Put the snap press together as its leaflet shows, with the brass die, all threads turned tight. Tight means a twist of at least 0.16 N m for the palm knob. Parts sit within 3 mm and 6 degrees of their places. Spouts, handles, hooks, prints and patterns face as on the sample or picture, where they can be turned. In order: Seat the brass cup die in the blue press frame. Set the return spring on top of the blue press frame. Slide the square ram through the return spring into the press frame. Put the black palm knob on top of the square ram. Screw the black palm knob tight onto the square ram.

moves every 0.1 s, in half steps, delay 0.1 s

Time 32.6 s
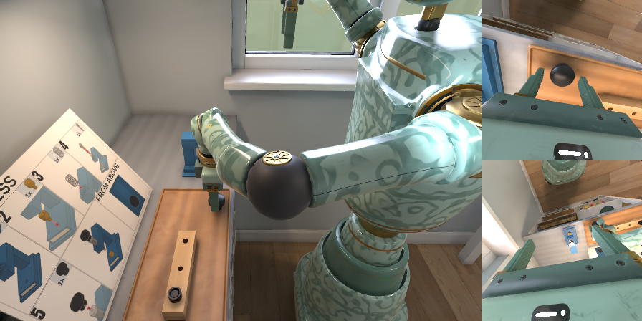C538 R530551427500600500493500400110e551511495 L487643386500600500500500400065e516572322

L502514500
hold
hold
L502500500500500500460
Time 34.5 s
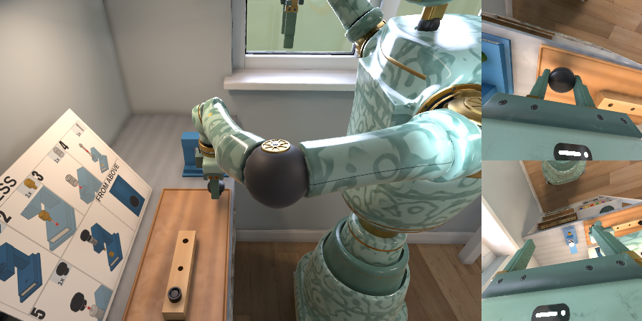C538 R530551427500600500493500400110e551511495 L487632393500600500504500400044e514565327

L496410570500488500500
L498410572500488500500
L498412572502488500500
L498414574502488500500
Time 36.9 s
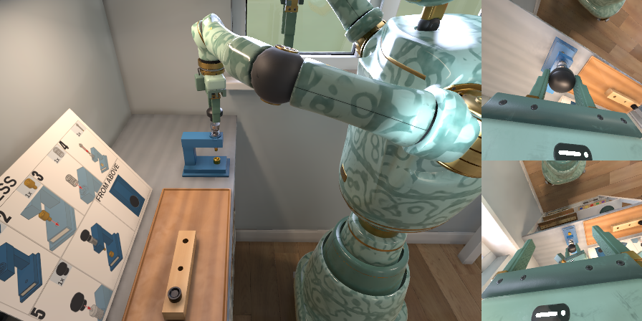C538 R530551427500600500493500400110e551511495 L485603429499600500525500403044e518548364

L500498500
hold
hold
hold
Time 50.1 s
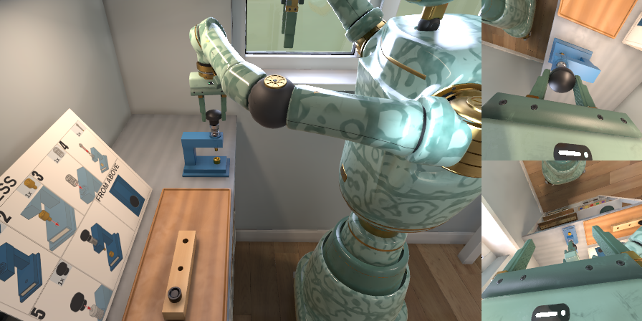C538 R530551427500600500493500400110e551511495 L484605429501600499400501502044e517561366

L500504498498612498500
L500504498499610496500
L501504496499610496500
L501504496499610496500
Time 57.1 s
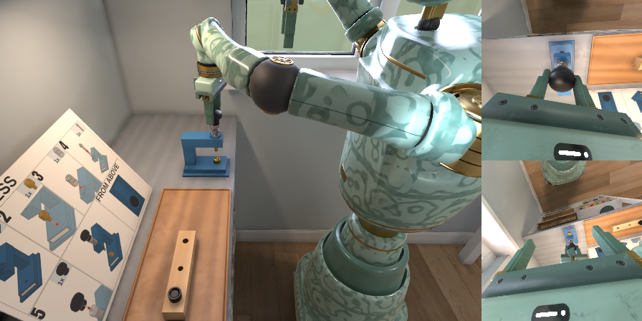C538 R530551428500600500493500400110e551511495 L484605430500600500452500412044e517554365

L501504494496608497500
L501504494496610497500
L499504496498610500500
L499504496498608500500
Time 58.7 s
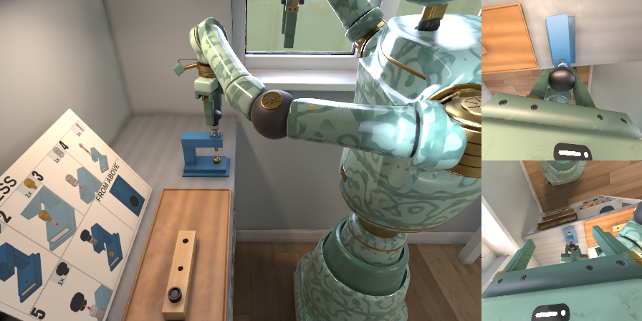C538 R530551427500600500493500400110e551511495 L484605429500600499552501585044e518569369

L500506500501608496500e500504502
L500508500499608496500
L500508500499608496500
L502508500500608498500
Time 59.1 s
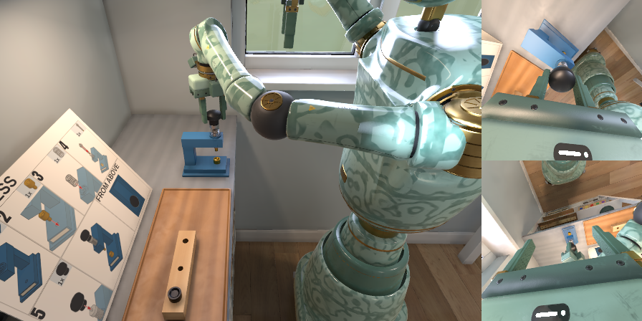C538 R530551427500600500493500400110e551511495 L484605429500600498597500523044e519570370

L502508500501602496500
L502508500501566496500
L502508500498524498500
hold
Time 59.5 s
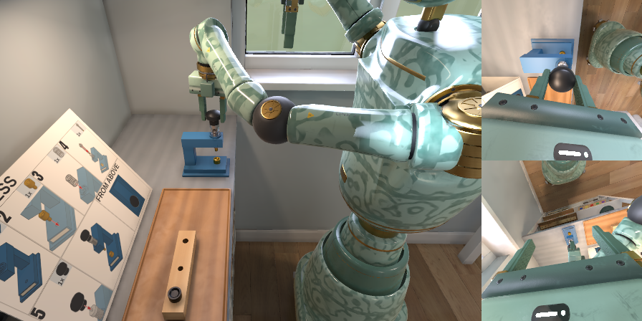C538 R530551427500600500493500400110e551511495 L484605429500600499597500475044e519573371

hold
L500500500500500500500
hold
hold
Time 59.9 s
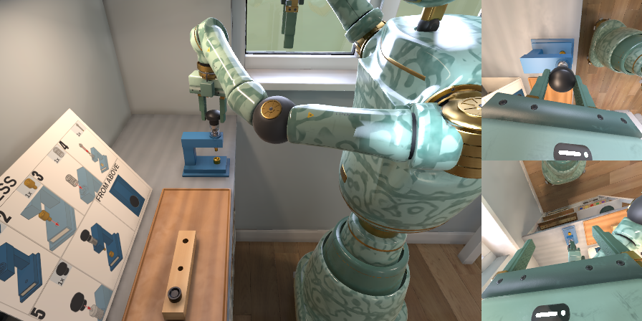C538 R530551427500600500493500400110e551511495 L484605429500600498597500475044e519573371

hold
L502504500500488500512
L502506500500470500500
L502506500500438500500
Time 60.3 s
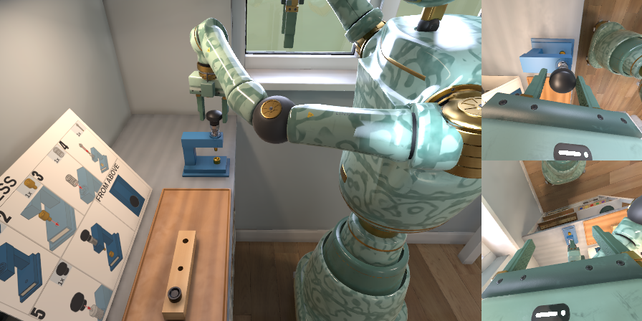C538 R530551427500600500493500400110e551511495 L484606429500600498598500481055e519573371

L502500500500410502500e490470484
L500496498499396504500
L500496498499394504500
L500498500500392502500
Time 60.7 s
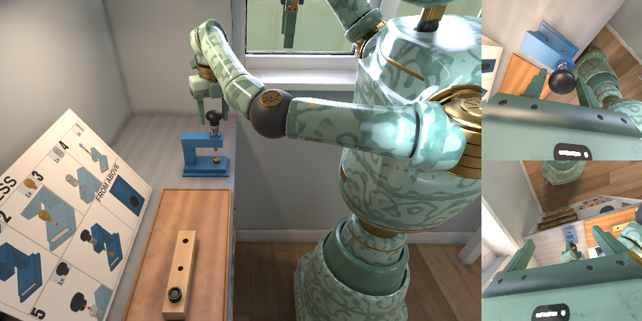C538 R530551427500600500493500400110e551512495 L484606429500600498584501554056e518567368

L500498500500392502500
L500498500499394504500
L502498500499394504500
L502498500499394504500
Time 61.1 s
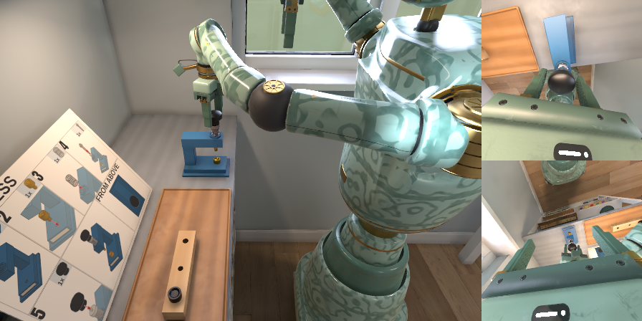C538 R530551427500600500493500400110e551512495 L484606429501600498529502596056e517563367

L500498500500396502500
L500498498500396502500
L500498498499394504500
L500498500499394504500
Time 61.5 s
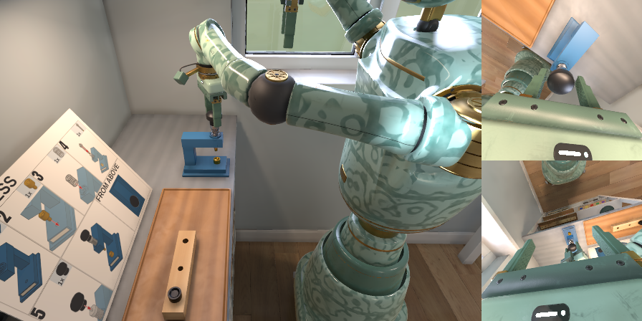C538 R530551427500600500493500400110e551512495 L484606429501600498453502588056e517559366

L500498500500394502500
L502498500502394502500
L502498500499394504500
L500498500500392502500
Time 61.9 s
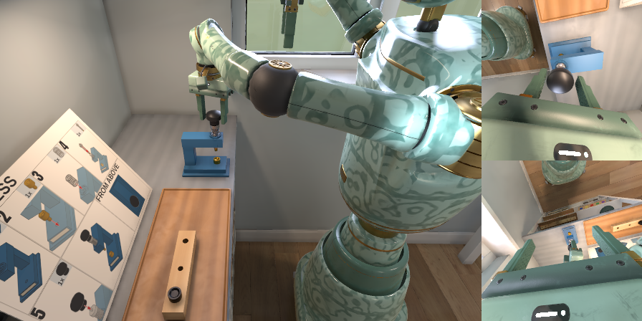C538 R530551427500600500493500400110e551512495 L484606429500600498402501519056e517553366

L502498500500394502500
L502498500502394502500
L502498500502394502500
L500498500500394502500
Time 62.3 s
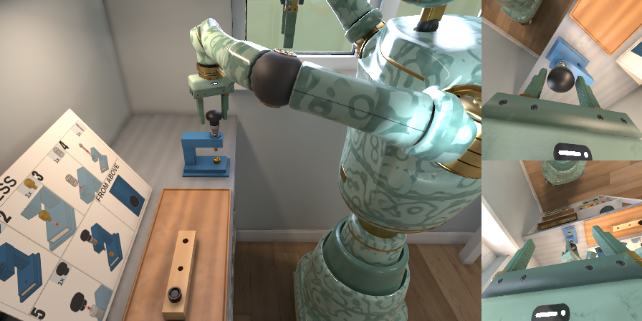C538 R530551427500600500493500400110e551512495 L484606429500600499412500452056e518550366

L500498502500394502500
L500498500500394502500e504490503
L500498498500394502500e500500498
L502500498500394502500
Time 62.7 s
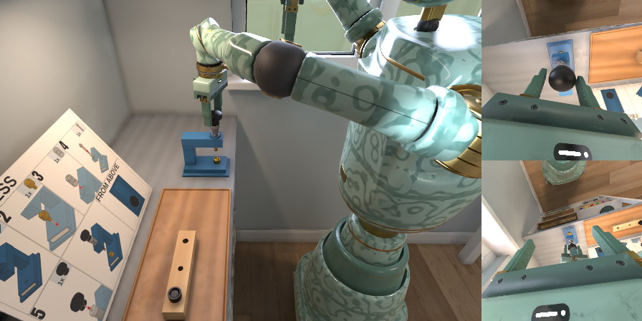C538 R530551427500600500493500400110e551511495 L484606429500600499482499402056e519547367

L502500500500394502500e502498498
L502498502499392504500e500504498
L500498500500402502460
L500500498500450502460
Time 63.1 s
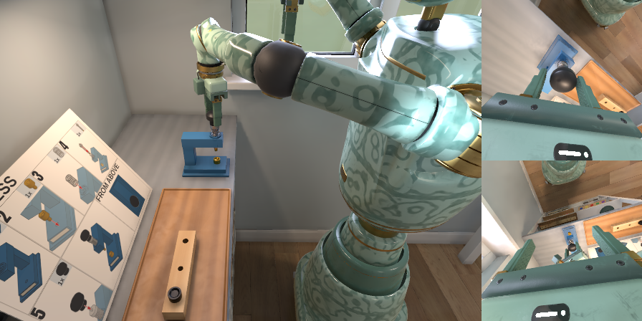C538 R530551427500600500493500400110e551511495 L484606429501600498556498417048e519546367

L500498500500508500460
L500500500500560498490
L500500500500592498490
L502500498500604498490
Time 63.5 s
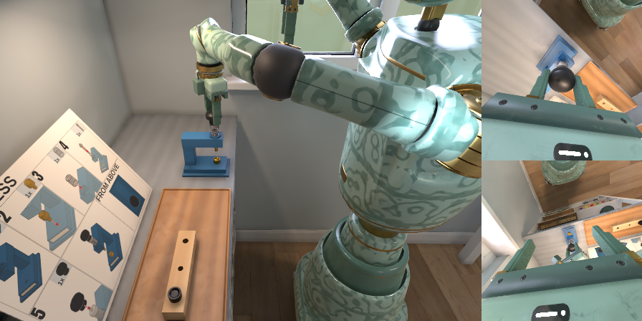C538 R530551427500600500493500400110e551511495 L484606429500600498525498403044e518549367

L502500498500606498500
L502502498498608498500
L501502496498608498500
L501502496498608498500
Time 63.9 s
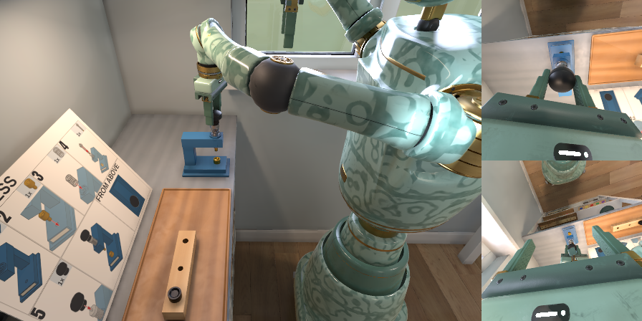C538 R530551427500600500493500400110e551511495 L484606430500600500457500410044e517553365

L501502496496606497500
L501502496496608497500
L501502496498608500500
L499502496498606500500
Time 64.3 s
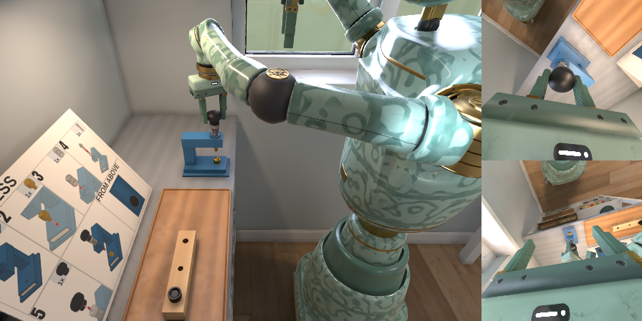C538 R530551428500600500493500400110e551511495 L484606430502600500405501467044e517558366

L499504496498606500500
L498504498498606500500
L498504498498608498500
L498504498500606498500
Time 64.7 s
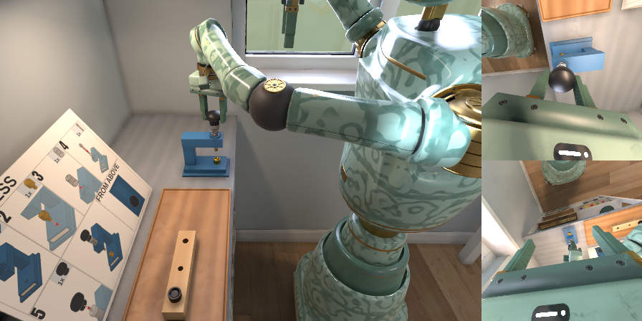C538 R530551427500600500493500400110e551511495 L484606429501600499416502554044e517564367

L499504496500606498500
L498504498500606498500
L498506498498608498500
L498506498498608498500e503512506
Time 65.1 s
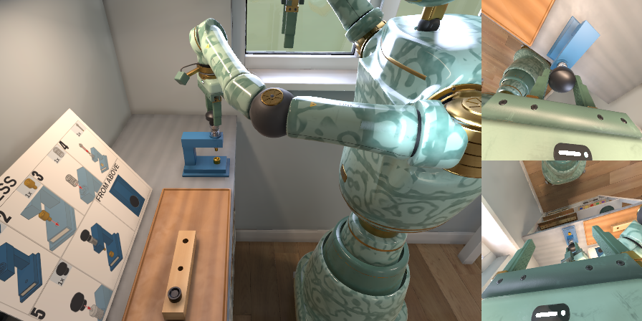C538 R530551427500600500493500400110e551511495 L484606429501600499479501598044e518568369

L498506498498608498500
L498506498500606498500e500504500
L498506498498606498500e500498498
L500506498498606498500
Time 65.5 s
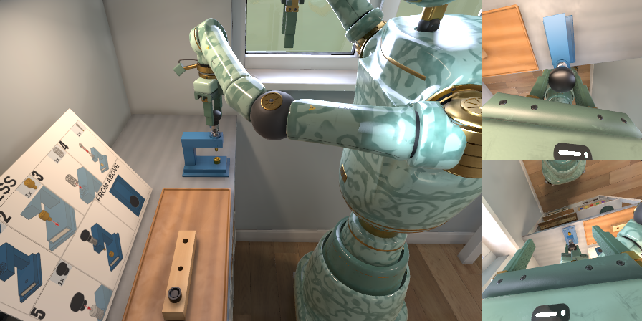C538 R530551427500600500493500400110e551511495 L484606429501600499555500584044e518569369

L500506498498608498500e500502500
L500506498498608498500
L500506498498608498500
L500506500498606498500
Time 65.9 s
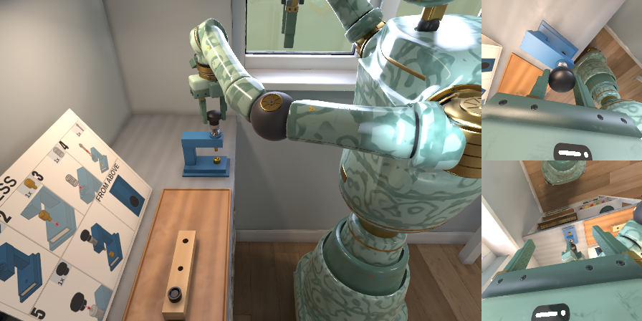C538 R530551427500600500493500400110e551511495 L484606429500600499598500519044e518571369

L500506500499600496500
L502506500500564498500
L502506500500524500500
hold
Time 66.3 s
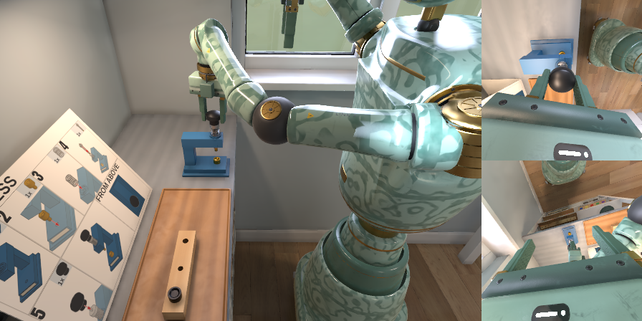C538 R530551427500600500493500400110e551511495 L484605429499600499596500471044e519573371

hold
L500500500500500500500
hold
hold
hold
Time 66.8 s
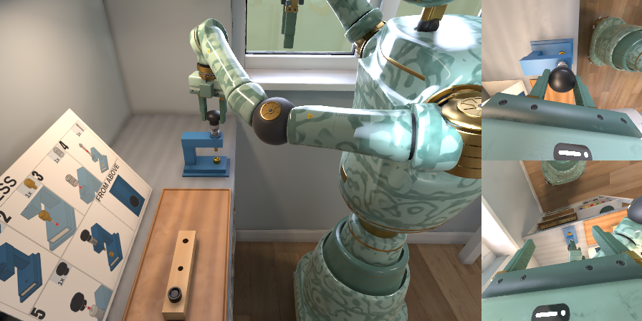C538 R530551427500600500493500400110e551511495 L484605429500600499596500470044e519573371

L500500500500500500500
hold
hold
hold
L502500500500498500512
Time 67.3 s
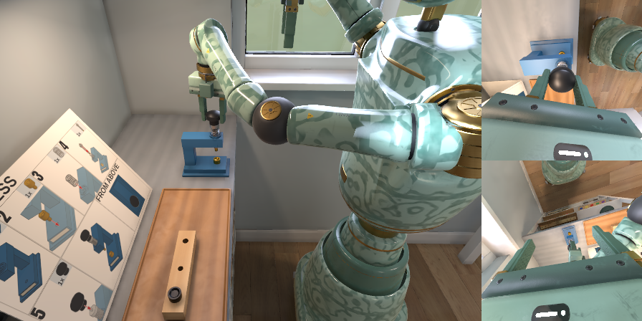C538 R530551427500600500493500400110e551511495 L484605429500600499595500470044e519573371

L502502500498486500500
L502504500498468502500
L502504500499434504500
L500500498499404504500
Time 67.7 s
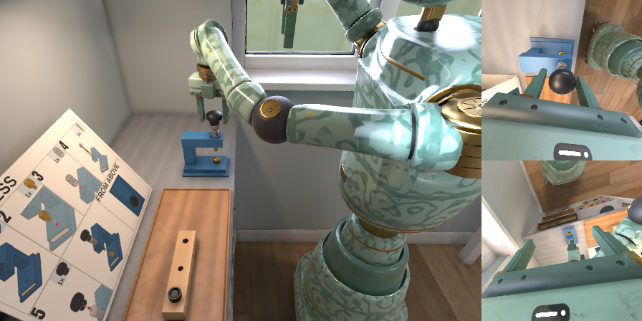C538 R530551427500600500493500400110e551511495 L484606429500600498599500488056e519573371

L500498498500392502500
L500498500500390502500
L500498500499388504500
L502498500499390504500
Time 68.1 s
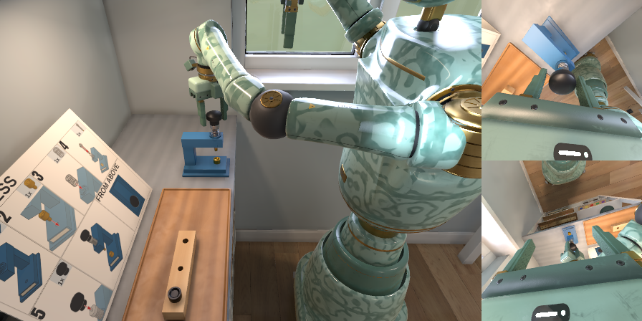C538 R530551427500600500493500400110e551511495 L484606429501600498578501562056e518569369

L502498500499390504500
L500496500499388504500
L500498500500388502500
L500498500502390502500
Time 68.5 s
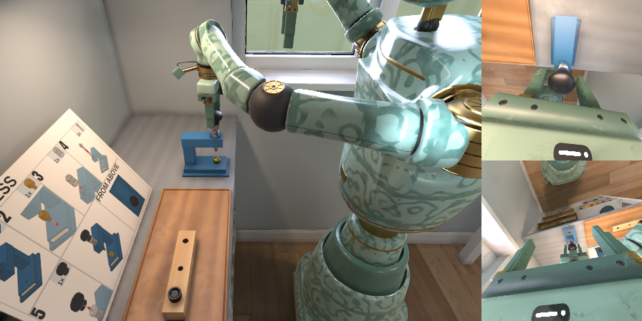C538 R530551427500600500493500400110e551511495 L484606429501600498507502600056e517564367

L500498500499388504500
L500498498499390504500
L502498500500390502500
L500498500500390502500
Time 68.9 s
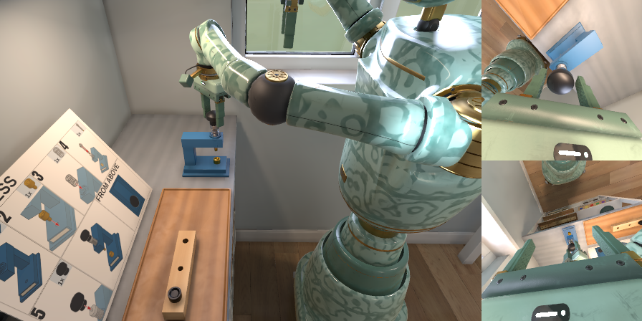C538 R530551427500600500493500400110e551511495 L484606429501600498432502573056e517559366

L502496500499388504500
L502498500499398504460
L500498500502448500460
L500500500500506498460
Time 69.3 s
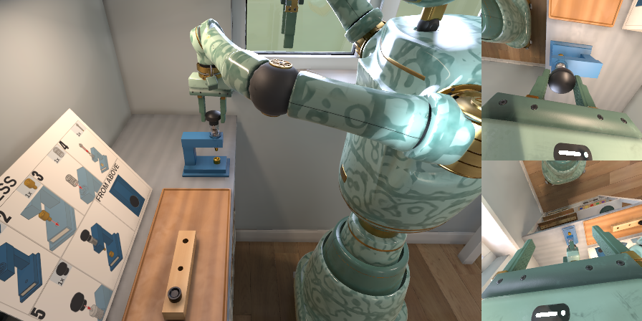C538 R530551427500600500493500400110e551511495 L484606429500600499400501507044e517554366

L502500500500558498490
L502500500500590498490e498516502
L502500498501602496490
L502502498501602496500
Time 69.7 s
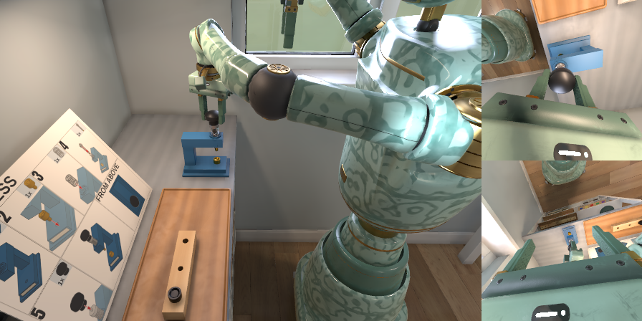C538 R530551427500600500493500400110e551512495 L484606429500600499419501559044e517557366

L502502498499604496500
L503502496499604496500
L503502496499604496500
L503502496496604497500
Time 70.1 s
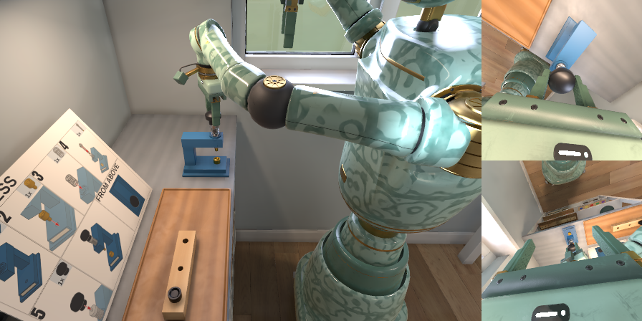C538 R530551428500600500493500400110e551512495 L484606430500600500483500598044e517563366

L503502494496604497500
L503504494496602497500
L501504494494604497500
L501504494494600499500
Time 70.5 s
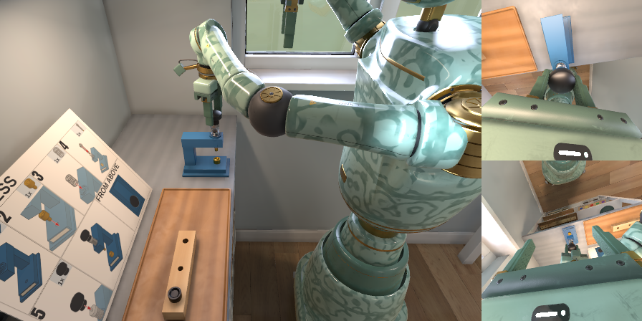C538 R530551427500600500493500400110e551512495 L484606430501600500556499583044e517567368

L499504494496578499500
L499504494496552499500
L497504494498540502500
L497504495498536502500
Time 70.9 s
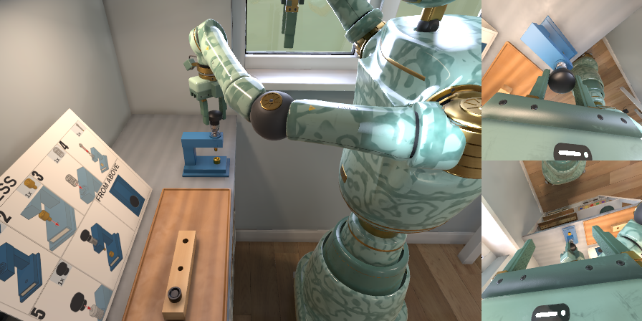C538 R530551427500600500493500400110e551512495 L484606429502600500585499553044e518569369

L500500500500500500500
hold
hold
hold
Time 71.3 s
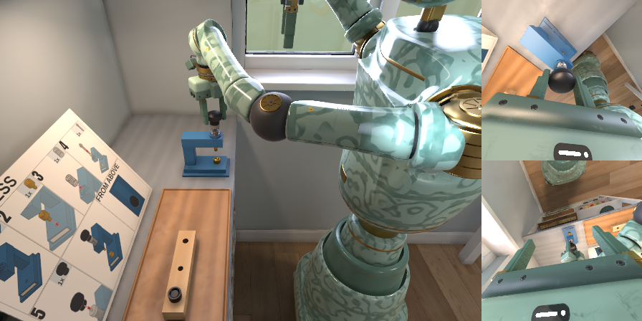C538 R530551427500600500493500400110e551512495 L484606429502600500587498549044e518570369

hold
hold
L500500500500494500500
L500500500500488500500
L500500500500490502500
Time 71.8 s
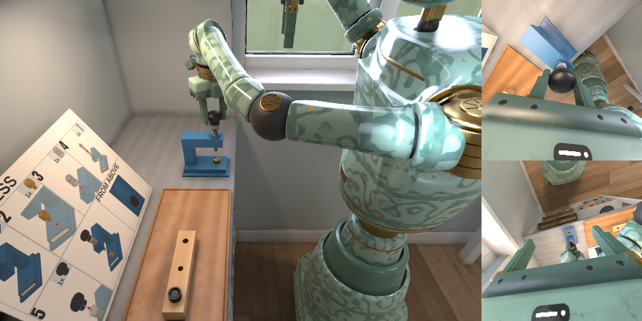C538 R530551427500600500493500400110e551512495 L484606429502600500585498553044e518569369

L500500500500496502522
hold
hold
hold
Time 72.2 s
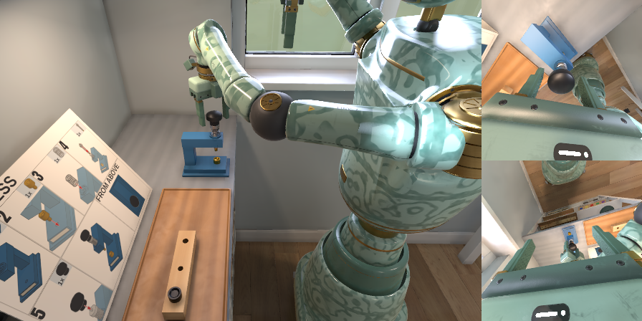C538 R530551427500600500493500400110e551512495 L484606430502600500584499555066e518570369

L502494498
L502476498
L506454501
L530440502
L560438502
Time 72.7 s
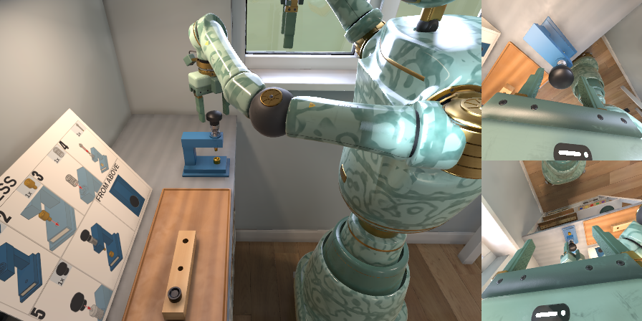C538 R529551427500600500493500400110e551512495 L485600430502600500584499555066e517564368

L581450501500500502500
L589468500
L575482500
L549488499
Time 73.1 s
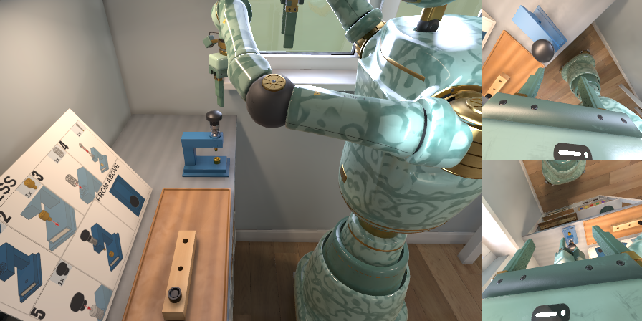C538 R530551427500600500493500400110e551512495 L500591429500600499584500554066e516559363

L524492499
hold
hold
L502500500
